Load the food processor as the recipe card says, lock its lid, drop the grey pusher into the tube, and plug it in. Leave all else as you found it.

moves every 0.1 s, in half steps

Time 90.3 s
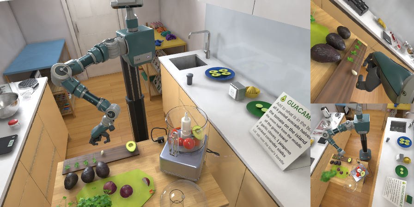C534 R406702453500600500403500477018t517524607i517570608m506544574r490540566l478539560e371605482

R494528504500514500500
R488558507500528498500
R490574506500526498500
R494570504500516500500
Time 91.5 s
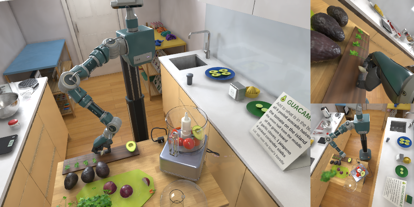C534 R404722453500600500400500495012t517527606i518566607m506544574r490540566l478539560e380614478

Rt500503500i500496500
Ri500496500
Rt500502500i500496500
R500500504t500502500i500496501
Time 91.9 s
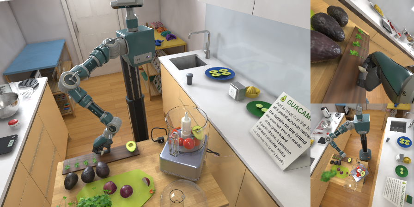C534 R404722453500600500400500495007t517530606i518562607m506544574r490540566l478539560e380614478

Rt500503500i500496501
Rt500503500i500496500
Rt500499500i500499500
Rt501501498i501498498m500500499r500500499l501500499
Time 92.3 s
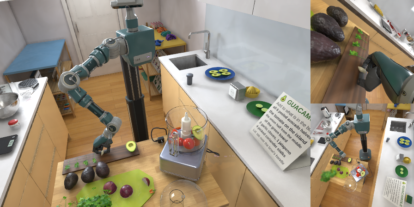C534 R404722453500600500400500495005t517532607i518560608m506544574r490540566l478539560e380614478

Rt501504498i501496498m500500497r500500497l501500497
hold
Rm500500497r500500497l501500497
R502494502t500504499i500496499m500500497r500500497l501500497
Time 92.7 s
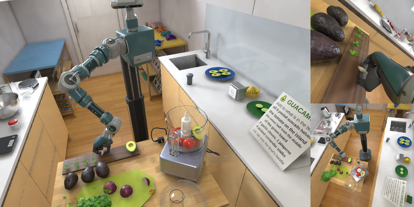C534 R404722454500600500400500495003t518533606i519559607m507544571r490540562l479539556e380614478

R504470502m500500497r500500497
R512442499500498500500i501495498m500500497r500500497l500500498
R534418496500494500500
R560406493500488500500m500500497r499501497l500501498
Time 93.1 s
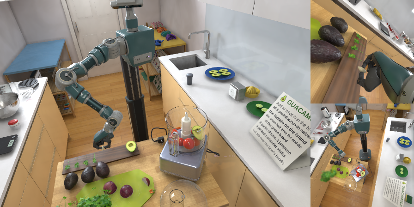C534 R409709453501600500400501492003t518533606i519559608m507544567r491540559l479539554e377610479

R581406488500484502500
R597412485500480502500m500500497
R603416485500478500500m500501498r500501499l500501499
R603416485500478500500
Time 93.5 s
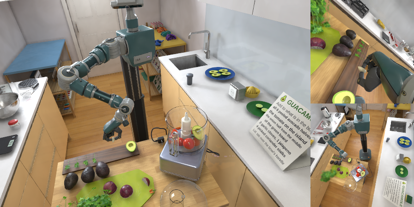C534 R429690449500600500403500477004t518533606i519559608m507544564r490541557l479541552e383606475

R601416485500480500500e557476469
R601416485498480500500m500501499r500501499l500501499e565470469
R601416485498480500500
R601416487500480500500
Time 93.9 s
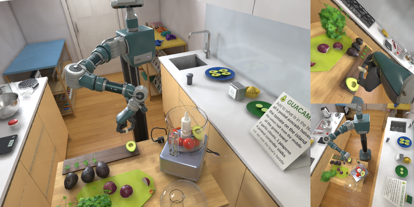C534 R448674445500600500407500464004t518533606i519559608m507545563r490542556l478542551e397600468

R601416487500480500500
R601416487500480500500e587432482
R601416487500478500500e592396491
R601416485498478500500e590412499
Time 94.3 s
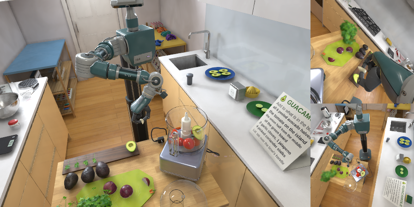C534 R473654441500600500414500448004t518533606i519559608m507546563r490542556l478542551e415586464

R603422487500480500500e588434508
R607426485500480500500e591442513
R613440482500478500500e595464515
R619456482500478500500e601488517
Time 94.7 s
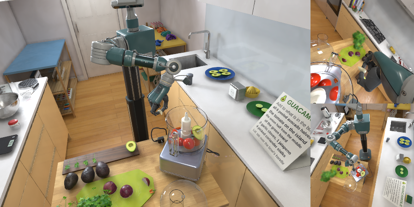C534 R496640436500600501423500436004t518533606i519559608m507546563r490542556l478542551e435574467

R625474484498478500500e607504521
R627492484498478498500e611518526
R619516484498480498500e608532531
R601540487498484498500e598552529
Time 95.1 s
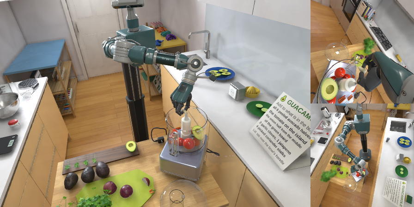C534 R520639432500600501433500426004t518533606i519559608m507546563r490542556l478542551e458577473

R572560490498488498500e571560522
R542574496
R518568499498496500500
R504552502
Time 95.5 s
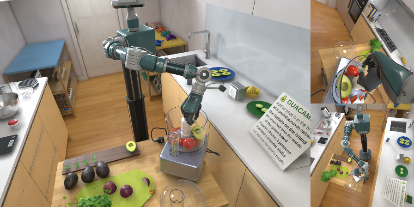C534 R531653430499600500438500422004t518533606i519559608m507546563r490542556l478542551e469588476

R498528502
R498512504500500498500
hold
hold
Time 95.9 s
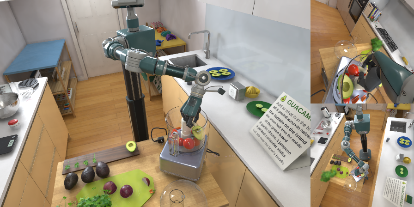C534 R531656430500600500438500422004t518533606i519559608m507546563r490542556l478542551e469590476

hold
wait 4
Rt500502500i500497499
Rt501500500i500499500
Rt500499500i500501500
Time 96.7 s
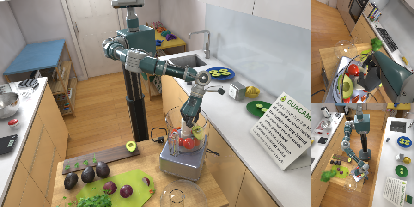C534 R531656430500600500438500422005t518533607i518560608m507546563r490542556l478542551e469590476

Rt500498500i500502500
Rt500497500i500502499
Rt500497500i500503499
Rt499494501i499507500m500499504r500500503l500499503
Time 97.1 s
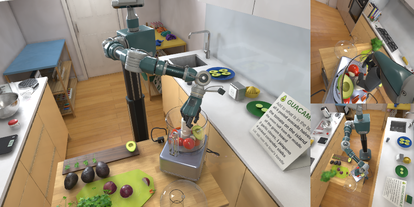C534 R531656430500600500438500422010t518529607i518563608m507545563r490542556l478542551e469590476

Rt499496500i499506500m500498507r500499503
Rm500498507r500498507l501498506
Rm500500506r500499505l500499503
Rm500500504r500500504l500500503
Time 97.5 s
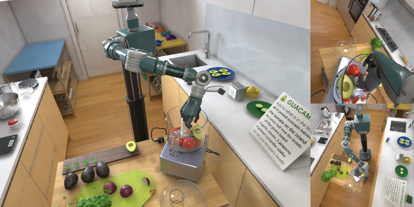C534 R531656430500600500438500422015t517526607i517568608m507544572r490540563l478540556e469590476

R498496504m500500503r500500502l500500502
R498480504r500500502
R500454502r500500502
R500422502l501500501
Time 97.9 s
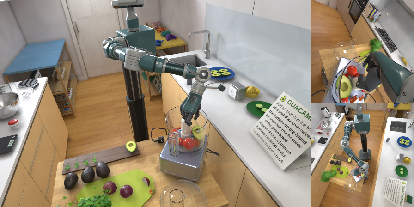C534 R531650430500600500438500422015t517526607i517568608m507543574r490540565l478540558e468588476

R500394504e502450508
R500378504l500499501e505440514
R500372504e509438520
R494372502
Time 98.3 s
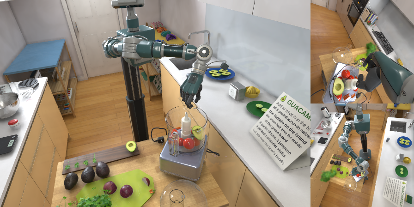C534 R530624430501600500438501422015t517526607i517568608m507543574r490540566l478539559e468575478

R484378499500502502500
R455422490
R423494478500504500500m500500501
R396550467500506500500e403508451
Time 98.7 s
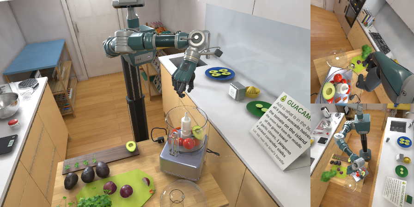C534 R519614426500600500436500423015t517526607i517568608m507543574r490540566l478539560e459567476

R390570465500506500500e400514457
R394570469500506500500
R399568473
R399568473500504500500
